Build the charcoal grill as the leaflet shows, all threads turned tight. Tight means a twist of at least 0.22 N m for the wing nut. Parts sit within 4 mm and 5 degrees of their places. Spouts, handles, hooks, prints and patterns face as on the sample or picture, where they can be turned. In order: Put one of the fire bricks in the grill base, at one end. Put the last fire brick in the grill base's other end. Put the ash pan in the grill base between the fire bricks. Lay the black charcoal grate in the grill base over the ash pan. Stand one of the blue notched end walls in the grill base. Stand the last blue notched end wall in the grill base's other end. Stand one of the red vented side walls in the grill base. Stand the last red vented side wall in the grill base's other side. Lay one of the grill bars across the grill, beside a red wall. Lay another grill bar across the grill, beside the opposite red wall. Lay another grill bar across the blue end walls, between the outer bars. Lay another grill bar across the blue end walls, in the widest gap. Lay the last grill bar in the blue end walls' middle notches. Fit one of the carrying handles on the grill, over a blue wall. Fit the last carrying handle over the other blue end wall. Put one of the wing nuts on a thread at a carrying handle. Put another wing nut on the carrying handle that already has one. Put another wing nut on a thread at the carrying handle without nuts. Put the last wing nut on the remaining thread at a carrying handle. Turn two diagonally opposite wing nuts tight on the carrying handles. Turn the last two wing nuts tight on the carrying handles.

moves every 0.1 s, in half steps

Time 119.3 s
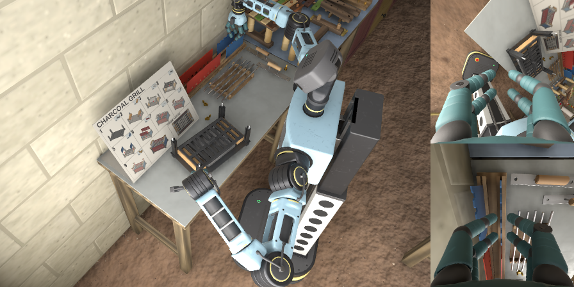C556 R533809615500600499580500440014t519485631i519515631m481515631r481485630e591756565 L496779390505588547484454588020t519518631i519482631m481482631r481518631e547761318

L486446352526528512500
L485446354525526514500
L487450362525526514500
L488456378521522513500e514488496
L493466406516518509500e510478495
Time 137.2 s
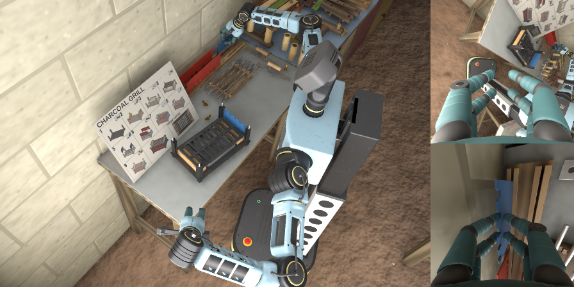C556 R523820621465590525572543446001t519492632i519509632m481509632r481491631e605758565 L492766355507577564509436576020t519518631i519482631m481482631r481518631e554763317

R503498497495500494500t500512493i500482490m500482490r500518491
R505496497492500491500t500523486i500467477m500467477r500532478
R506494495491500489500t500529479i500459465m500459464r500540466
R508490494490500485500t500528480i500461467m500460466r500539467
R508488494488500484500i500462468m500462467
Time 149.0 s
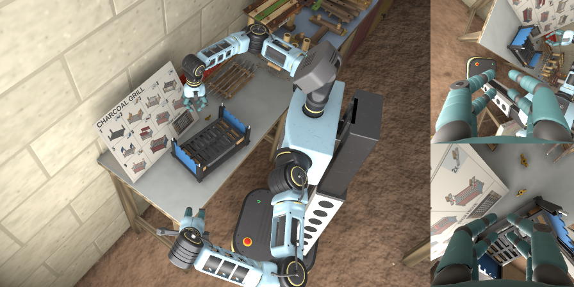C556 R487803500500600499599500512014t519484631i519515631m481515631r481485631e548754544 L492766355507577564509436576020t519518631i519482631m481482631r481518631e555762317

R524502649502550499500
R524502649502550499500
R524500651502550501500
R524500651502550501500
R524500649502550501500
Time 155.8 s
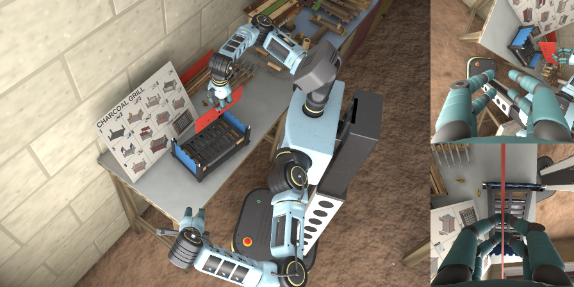C556 R512785481502600503571501429000t519495630i519507631m481506631r481494630e549744544 L492766355507577564509436576020t519518631i519482631m481482631r481518631e555762317

R533500347499506498500t500527481
R533506355499506498500
R527516381498506499500
R520524418
R514526454
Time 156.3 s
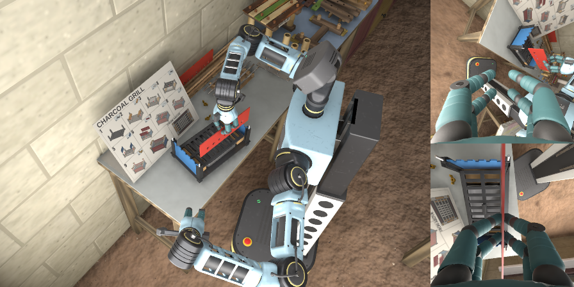C556 R517786455503600504568500427000t519495630i519507631m481506631r481494630e537742526 L492766355507577564509436576020t519518631i519482631m481482631r481518631e555762317

R508522479
hold
R503506497
R502502499500500500500
R502500499
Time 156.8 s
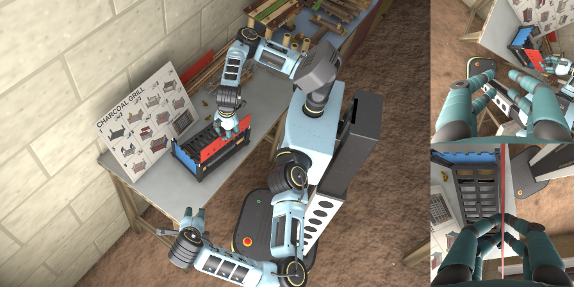C556 R517790453503600503568500427000t519495630i519507631m481506631r481494630e536743525 L492766355507577564509436576020t519518631i519482631m481482631r481518631e555762317

hold
hold
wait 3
R505496504
hold
Rt500526482i500460464
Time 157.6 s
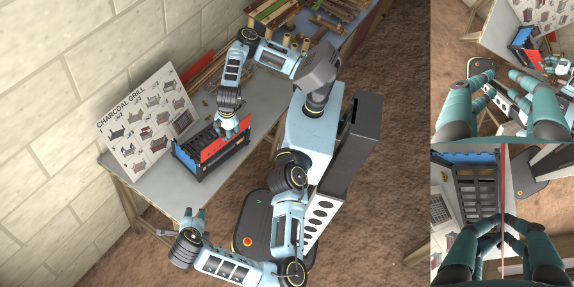C556 R517790453503600503568500427000t519495630i519507631m481506631r481494630e536743525 L492766355507577564509436576020t519518631i519482631m481482631r481518631e555762317

hold
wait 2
R504500501499498498500
R505504504497498497500
R505508504
R503510503
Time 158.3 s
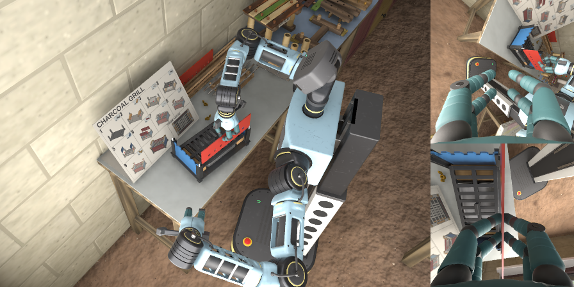C556 R518791453505600502568498427000t519495630i519507631m481506631r481494630e536744525 L492766355507577564509436576020t519518631i519482631m481482631r481518631e555762317

R502510501
R502510501
R501510498
R501510498
R501510498498500501500
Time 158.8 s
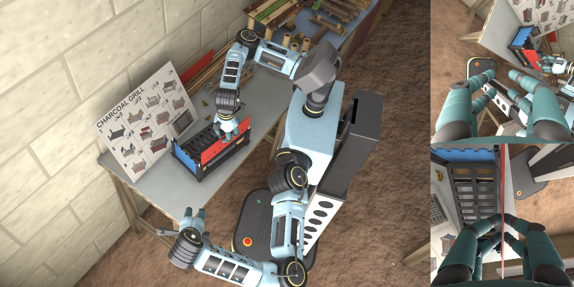C556 R517794453505600502569498427000t519495630i519507631m481506631r481494630e536746525 L492766355507577564509436576020t519518631i519482631m481482631r481518631e555762317

R502510501
R503510503
R503508503
hold
R504502501
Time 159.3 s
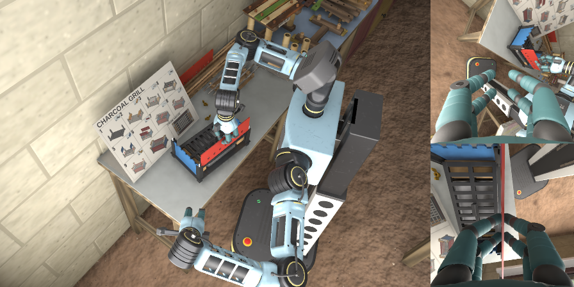C556 R517796453504600501569497427000t519495630i519507631m481506631r481494630e536747526 L492766355507577564509436576020t519518631i519482631m481482631r481518631e555762317

hold
hold
hold
hold
R505506504497500503500
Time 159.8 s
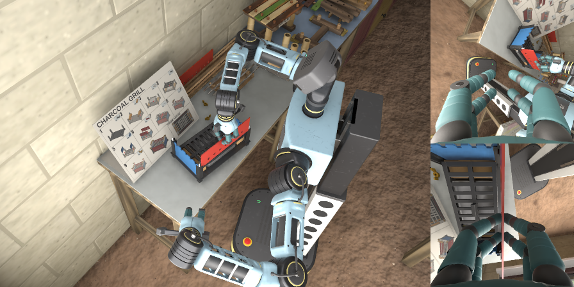C556 R517797453504600501569498427000t519495630i519507631m481506631r481494630e536747526 L492766355507577564509436576020t519518631i519482631m481482631r481518631e555762317

R508516507494500505500
R508534507494500505500m500460465r500538468
R508550507
R507564504
R507570504
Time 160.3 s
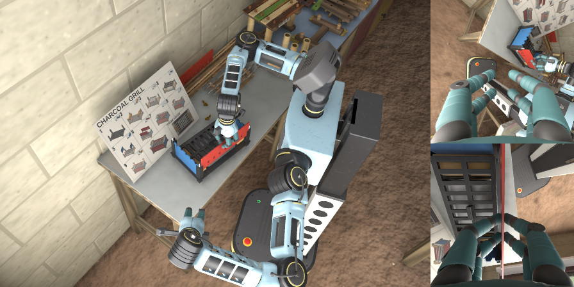C556 R518805453502600498569497427000t519495630i519507631m481506631r481494630e537750528 L492766355507577564509436576020t519518631i519482631m481482631r481518631e555762317

R507568504
R505560504
R505548504
R505534504
hold
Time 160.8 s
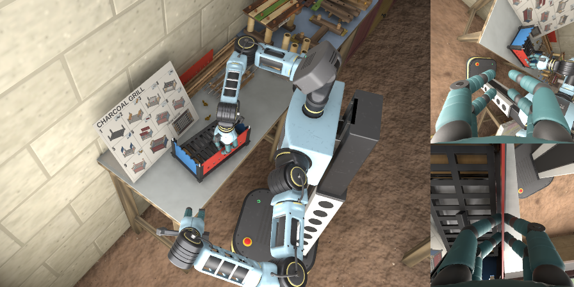C556 R518815453502600498569497427000t519495630i519506631m481506631r481494630e537756528 L492766355507577564509436576020t519518631i519482631m481482631r481518631e555762317

hold
hold
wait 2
R504500501t500520488i500467475m500467475r500531478
Rt500507497i500487494m500487494r500512495
Rt500499500i500501500m500501500r500499500
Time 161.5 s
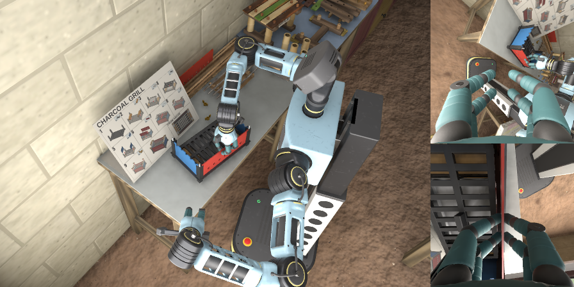C556 R518816453502600498569497427000t519493631i519507631m481507631r481493631e537756529 L492766355507577564509436576020t519518631i519482631m481482631r481518631e555762317

Rt500497500i500503500m500503500r500497500
R504500501t500496500i500505500m500505500r500496500
Rt500494500i500506500m500506500r500494500
Ri500505500r500494500
Rr500496500
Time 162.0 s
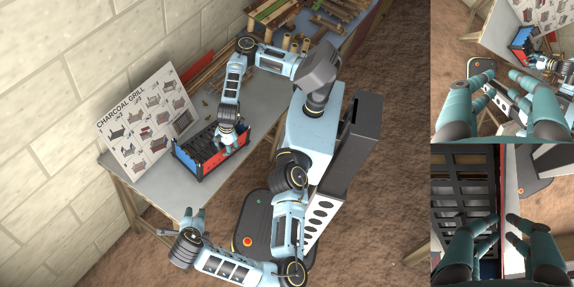C556 R518816453502600498569497427011t519486631i519514631m481514631r481486631e537756528 L492766355507577564509436576020t519518631i519482631m481482631r481518631e555762317

R501498502i500501500
R501488502499500502500
R501472502
R502450509
R496432520t500499500i500501500m500501500r500499500
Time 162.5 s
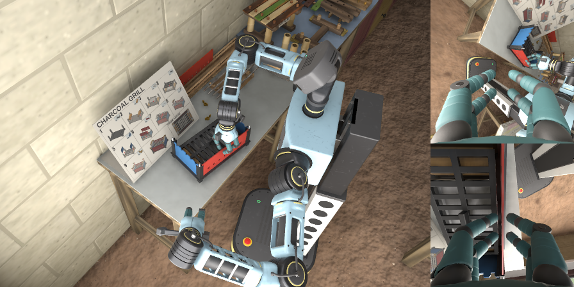C556 R518812454501600498569497427012t519486631i519514631m481515631r481485631e537755529 L492766355507577564509436576020t519518631i519482631m481482631r481518631e555762317

R483434551503498503500
R470448585505496506500
R458468615506496508500
R452482632508496509500
R451492638510496509500
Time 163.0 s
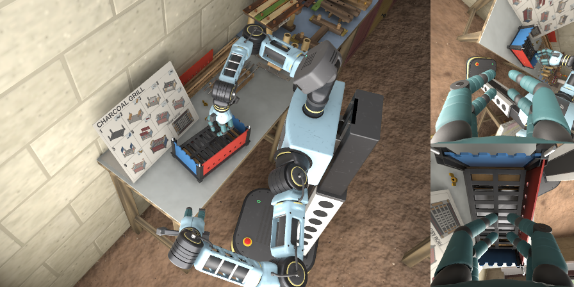C556 R511804472498600501570502429014t519485631i519515631m481515631r481484631e544751539 L492766355507577564509436576020t519518631i519482631m481482631r481518631e555762317

R450496640510496509500
R450500640509496511500
R451500642509496511500
R453500645509494511500
R457500646511494512500
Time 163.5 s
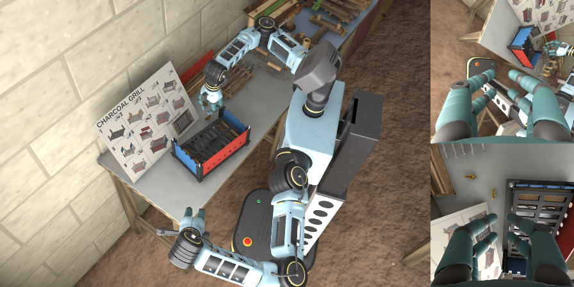C556 R501803498491599505572510431014t519485631i519515631m481515631r481484631e556751551 L492766355507577564509436576020t519518631i519482631m481482631r481518631e555762317

R459500646511494512500
R462500647511496512500
R466500649511496512500e555498531
R471500648513496512500e553496526 Le498506501
R474500649513494512500
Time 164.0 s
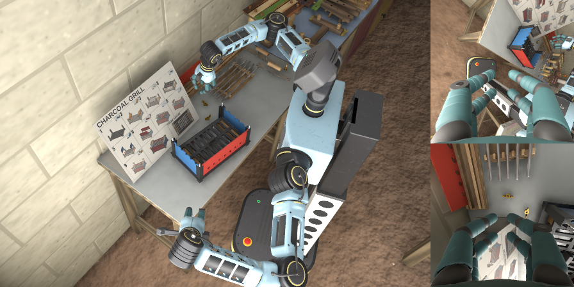C556 R493804526484598512573520435014t519485631i519515631m481515631r481484631e567751558 L492766355507577564509436576020t519518631i519482631m481482631r481518631e555762317

R476500649513494512500
R480500651513494512500
R484502652513494512500
R488502651515494513500
R492506648515494513500
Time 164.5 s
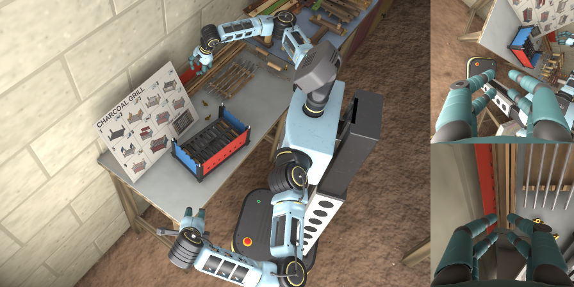C556 R488804555476595518574530440014t519485631i519515631m481515631r481484631e576752562 L492766355507577564509436576020t519518631i519482631m481482631r481518631e554763317

R492514633513496512500
R494524611511496512500
R497530574
R500532542
R501522517
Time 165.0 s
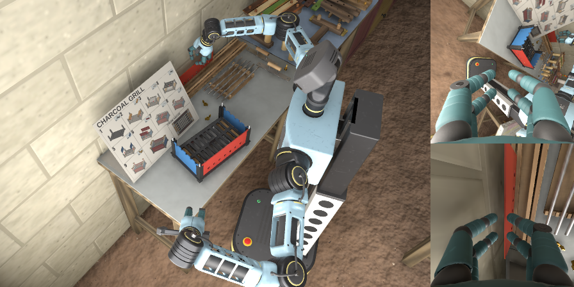C556 R487808572470593522573537443014t519485631i519515631m481515631r481484631e580754563 L492766355507577564509436576020t519518631i519482631m481482631r481518631e554763317

hold
R502506501
hold
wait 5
R500498500
hold
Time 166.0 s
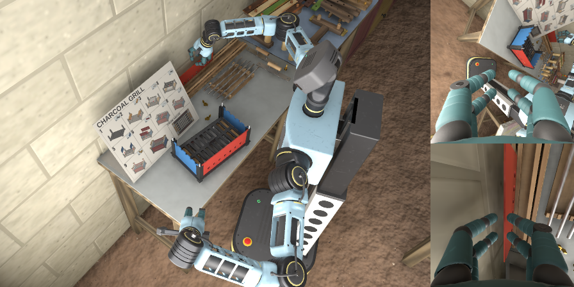C556 R487810573470593523573538443014t519485631i519515631m481515631r481484631e580755564 L492766355507577564509436576020t519518631i519482631m481482631r481518631e554763317

hold
hold
R501506498
R501516498
R501528498
R501536498
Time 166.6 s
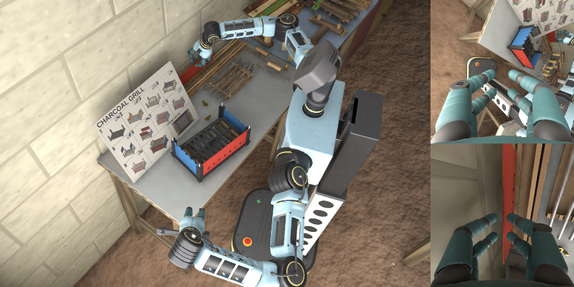C556 R487812572470593523573538443014t519485631i519515631m481515631r481484631e580755563 L492766355507577564509436576020t519518631i519482631m481482631r481518631e554763317

R501542498e488504498
R502542499e492506498
R502536501500500500500
R504528501
R502518501
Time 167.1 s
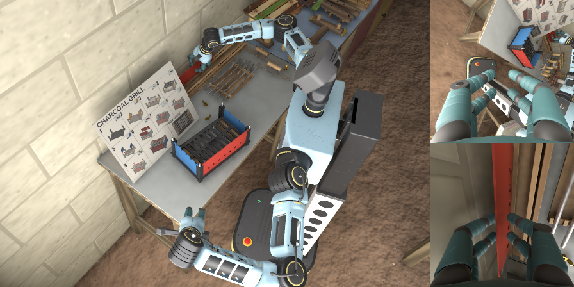C556 R486819572470593523573538443014t519485631i519515631m481515631r481484631e579756563 L492766355507577564509436576020t519518631i519482631m481482631r481518631e554763317

hold
hold
hold
hold
Rt500504500i500495500m500495500r500505500
hold
